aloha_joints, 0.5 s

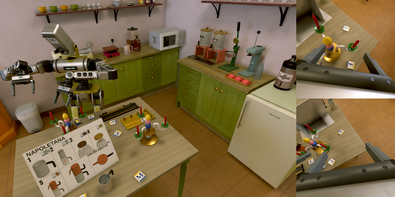R joints 87 60 -59 127 -109 85 49, 462 -196 343, 68 17 -71, 25 -97 1, 110. L joints 94 38 -86 121 -123 71 64, 483 48 261, 64 -29 -71, -42 -91 -1, 110. Torso joints 417. Base. Camera 1444 684 914, -84 -2 -55, 0 100 -3
[1.645, 0.669, -1.509, 2.115, -2.155, 1.248, 1.112, 1.00, 1.512, 1.051, -1.022, 2.222, -1.903, 1.492, 0.862, 1.00, 0.417, 0.000, 0.000, 0.000]

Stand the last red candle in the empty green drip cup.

[1.760, 0.986, -1.409, 2.220, -1.932, 1.313, 0.991, 1.00, 1.509, 1.053, -1.024, 2.225, -1.906, 1.490, 0.863, 1.00, 0.418, 0.000, 0.000, 0.000]
